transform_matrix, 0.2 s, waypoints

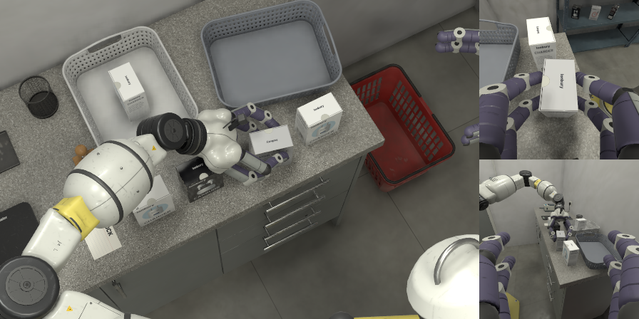R 688 -118 307, -11 98 -18, 99 13 7, 202, tips 29 -117 235, 29 116 235, -29 116 235, -29 -116 235. L 656 310 84, 15 -73 -67, -98 -20 0, 59, tips 29 41 235, 29 -43 235, -29 -43 235, -29 42 235. Camera -51 389 1778, 37 0 -93, -4 -100 -1
right matrix: -0.093 0.989 -0.111 0.688 0.168 0.126 0.978 -0.118 0.981 0.072 -0.178 0.307; gripper: 0.202; thumb: 0.029 -0.117 0.235; index: 0.029 0.116 0.235; middle: -0.029 0.116 0.235; ring: -0.029 -0.116 0.235
left matrix: 0.139 -0.979 0.151 0.656 -0.652 -0.205 -0.730 0.310 0.746 0.003 -0.666 0.084; gripper: 0.059; thumb: 0.029 0.041 0.235; index: 0.029 -0.043 0.235; middle: -0.029 -0.043 0.235; ring: -0.029 0.042 0.235

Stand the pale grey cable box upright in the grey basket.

right matrix: -0.093 0.989 -0.111 0.688 0.168 0.125 0.978 -0.118 0.981 0.072 -0.178 0.307
left matrix: 0.140 -0.979 0.151 0.656 -0.652 -0.205 -0.730 0.310 0.745 0.004 -0.667 0.084; gripper: 0.042; thumb: 0.029 0.038 0.235; index: 0.029 -0.039 0.235; middle: -0.029 -0.044 0.235; ring: -0.029 0.037 0.235
